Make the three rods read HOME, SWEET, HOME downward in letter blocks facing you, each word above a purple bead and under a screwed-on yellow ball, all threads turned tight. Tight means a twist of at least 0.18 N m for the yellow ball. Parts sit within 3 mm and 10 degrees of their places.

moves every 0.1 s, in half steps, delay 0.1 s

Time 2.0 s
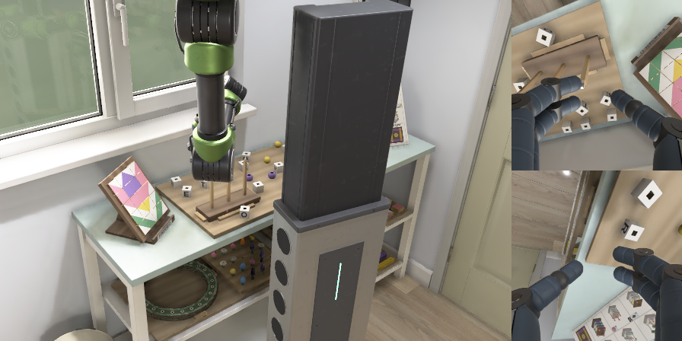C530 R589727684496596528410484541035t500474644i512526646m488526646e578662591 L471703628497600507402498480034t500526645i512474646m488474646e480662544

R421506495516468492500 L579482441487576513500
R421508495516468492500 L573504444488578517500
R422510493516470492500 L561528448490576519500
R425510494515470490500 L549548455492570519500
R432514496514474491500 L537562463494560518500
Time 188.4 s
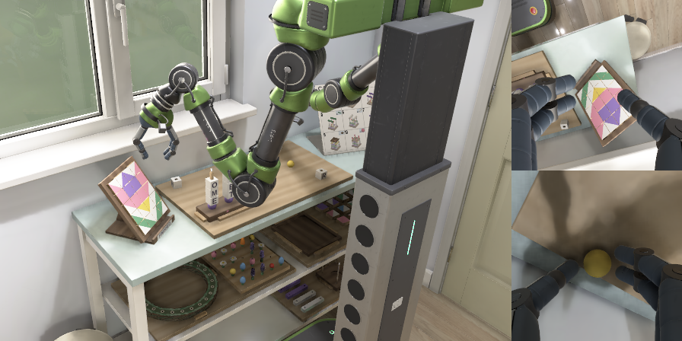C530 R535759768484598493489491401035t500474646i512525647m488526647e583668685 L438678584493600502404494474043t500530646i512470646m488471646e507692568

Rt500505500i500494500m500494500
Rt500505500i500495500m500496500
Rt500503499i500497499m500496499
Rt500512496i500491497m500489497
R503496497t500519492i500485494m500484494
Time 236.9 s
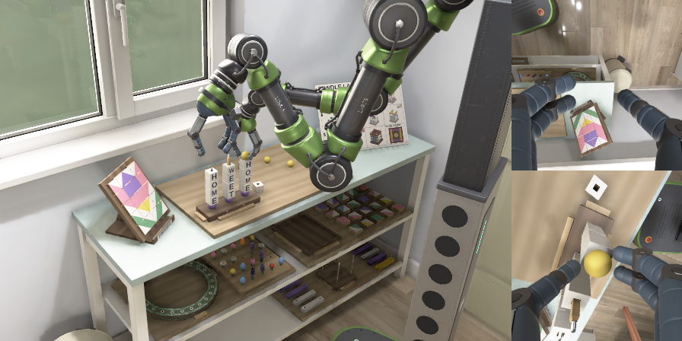C530 R500716659508600497593491463033t500475645i512524646m488525646e596651635 L481644529493600500417494445043t500530646i512470646m488471646e552658535

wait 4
R503500500
hold
R503500500
hold
hold
R503498500500502500500t500503500i500496500m500496500
hold
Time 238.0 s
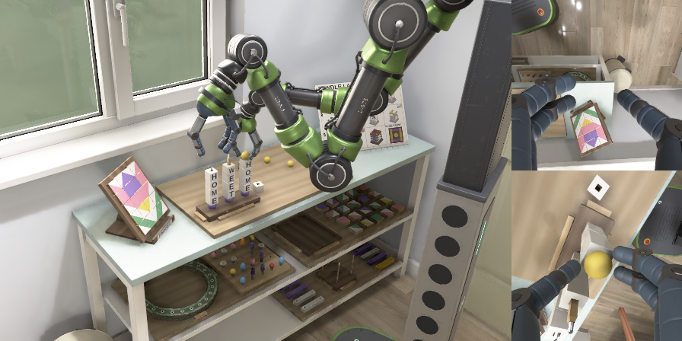C530 R500716659508600497593491465033t500475645i512524646m488525646e596651635 L481644529493600500417494445043t500530646i512470646m488471646e552658535

R503498500500504500500i500496500m500496500
R503498500500512500500t500503500i500496500m500496500
R506498501500548500500t500503500i500496500m500496500
R506498501500590500500t500503500
R506498501502624499500
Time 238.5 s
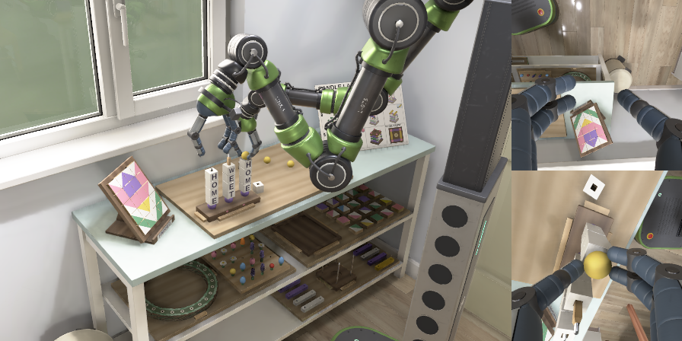C530 R500716659508600495587491451023t500479645i512519646m488519646e596651635 L481644529493600500417494445043t500530646i512470646m488471646e552658535

R504500502502638499500t500515494i500490496m500489496
R504498505503644500500t500525488i500482492m500481492
R505498503501646502500t500525488i500482492m500481492
R504496502501646502500i500482493
R506496501503644500500t500523490
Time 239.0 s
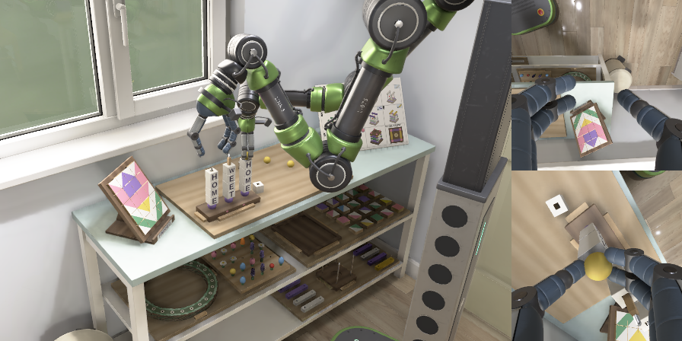C530 R501716659500600490502490400018t500482644i512516645m488517646e587646634 L481644529493600500417494445043t500530646i512470646m488471646e552658535

R506496501502644499500
R506496498502644499500
R506496498502644499500
R506496498502644499500
R506496498500644500500t500522490i500483493m500482493
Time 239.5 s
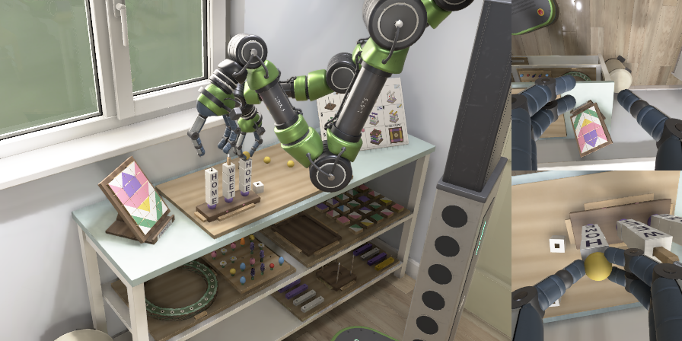C530 R501716659492600496414491450018t500482644i512516645m488517646e573634637 L481644529493600500417494445043t500530646i512470646m488471646e552658535

R505496496500644500500
R505496496500644500500
R505496496499644498500t500521491i500484494m500483494
R503496497499644498500
R503496497497644500500
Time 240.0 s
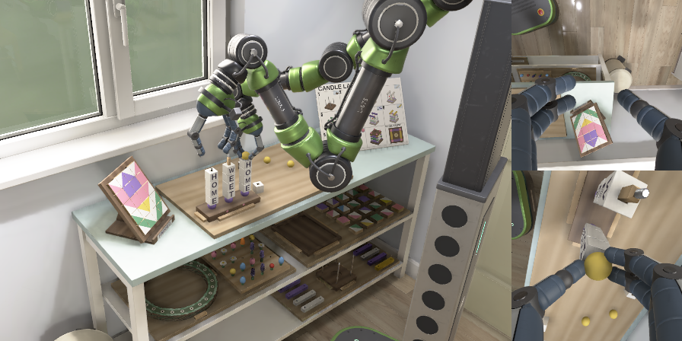C530 R501716659492600506415490552018t500482644i512516645m488517646e568628643 L481644529493600500417494445043t500530646i512470646m488471646e552658535

R502496499498644501500
R502496499498644501500
R502496499498644501500t500520491
R502496499498644501500
R502496499498644501500i500485494
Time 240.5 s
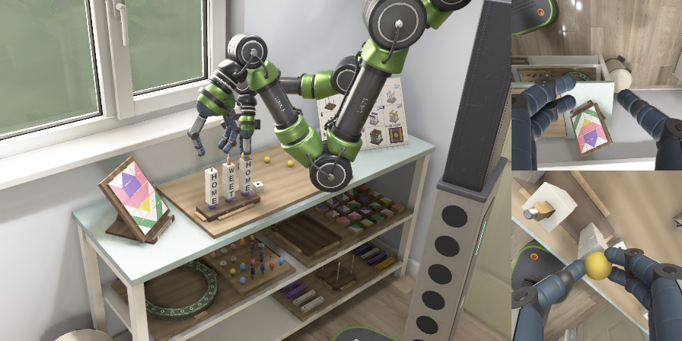C530 R500716659501600510505490599018t500482644i512516645m488517646e580639644 L481644529493600500417494445043t500530646i512470646m488471646e552658535

R501496502498644501500
R500496503500644503500
R500496503501644502500
R500496503501642502500
R501496504501638502500
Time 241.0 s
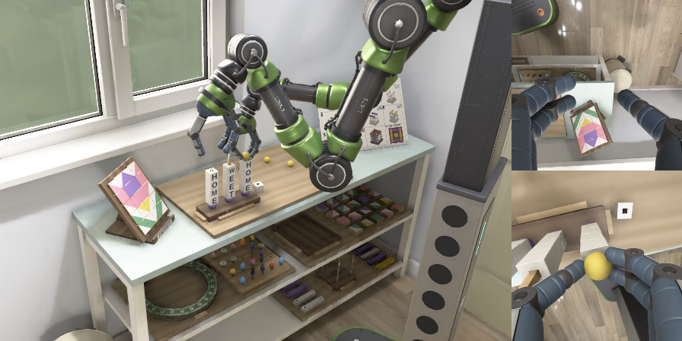C530 R500716659509599504590490543018t500482644i512516645m488517646e593648640 L481644529493600500417494445043t500530646i512470646m488471646e552658535

R501496504503602503500
R500496503503556503500t500515494i500488496m500487495
Rt500513496i500490497m500489496
R503498500501504502500
Rt500513495
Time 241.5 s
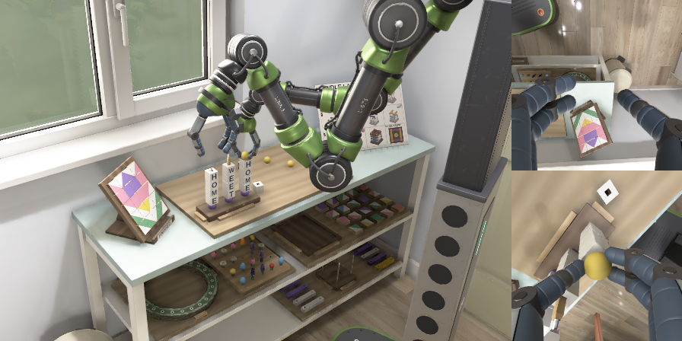C530 R500716659509600499599491489019t500481644i512516646m488517646e596651636 L481644529493600500417494445043t500530646i512470646m488471646e552658535

hold
Rt500512495i500491497m500490496
R502496499t500512496m500490497
Ri500492497
R500494497
Rt500511496m500491497
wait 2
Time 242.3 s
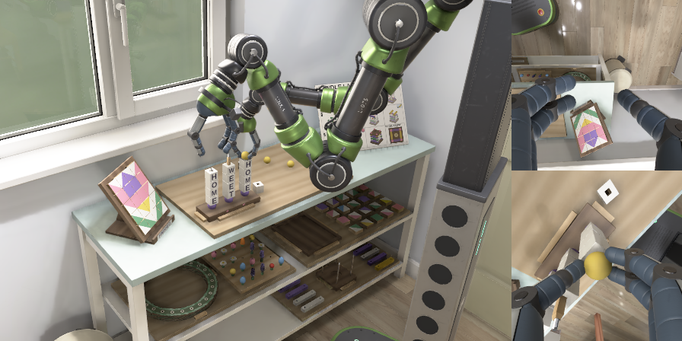C530 R500716659509600500599491489019t500481645i512517646m488518646e596651636 L481644529493600500417494445043t500530646i512470646m488471646e552658535

Rt500509497i500493498m500492497
R502498499500498500500t500504499i500497499m500497499
R502498499500496500500t500499500i500501500m500501500
R502498499500488500500t500498500i500502500m500502500
R503498497500452500500t500497500i500503500m500503500
R505498496500410500500t500496500i500503500m500504500
R505498496499376498500t500497500i500502500
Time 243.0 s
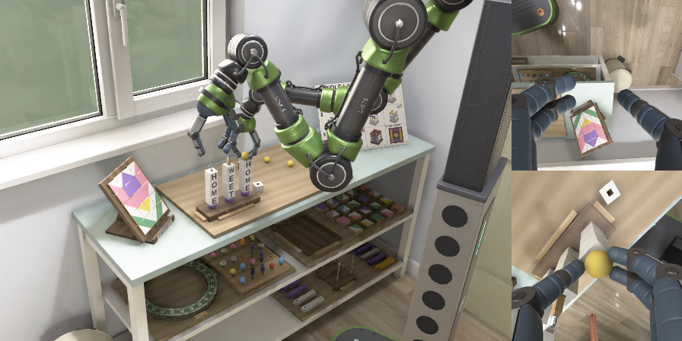C530 R500716659509600501600491497024t500479645i512520646m488520646e596650636 L481644529493600500417494445043t500530646i512470646m488471646e552658535

R503498497497362500500
R502498499498356501500i500502500m500502500
R504498499498354501500t500499500i500502500
R504498499498354501500
R504496499497356500500i500502500m500501500
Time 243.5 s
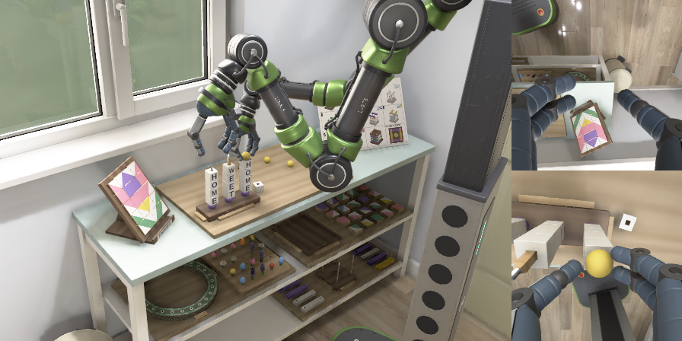C530 R500716658506599508557490582030t500476645i512523646m488524646e589646642 L481644529493600500417494445043t500530646i512470646m488471646e552658535

R504496499497356500500t500499500
R507496499499356498500
R507498499499356498500
R508498501499356498500
R507496502499356498500
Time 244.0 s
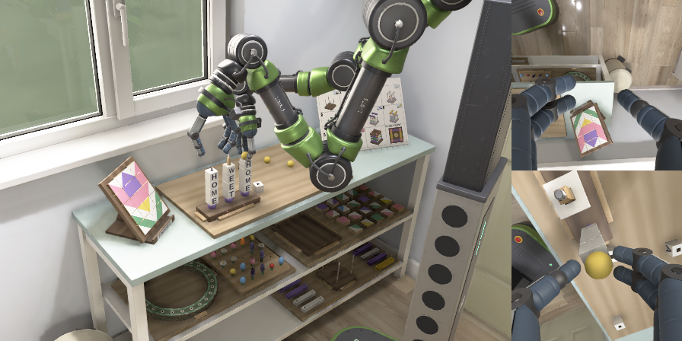C530 R500716658496600509455490589033t500475645i512525646m488524646e575634645 L481644529493600500417494445043t500530646i512470646m488471646e552658535

R507496502499356498500
R504496502500356500500
R504498502500356500500
R504498502500356500500
R505498503502356499500
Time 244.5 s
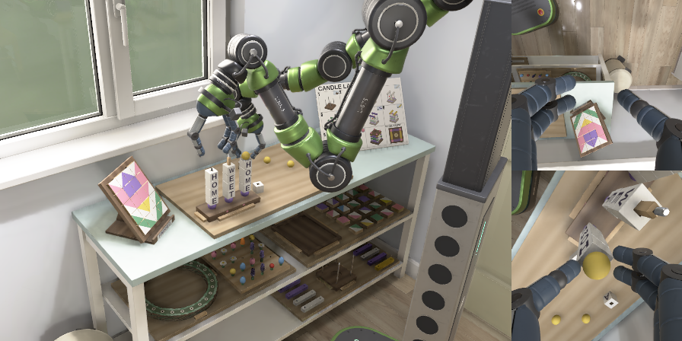C530 R500716659491600500400491503033t500475645i512525646m488524646e567628641 L481644529493600500417494445043t500530646i512470646m488471646e552658535

R505498503502356499500
R503498503502356499500
R501498502502356499500
R501498502500356500500
R501498502501356502500
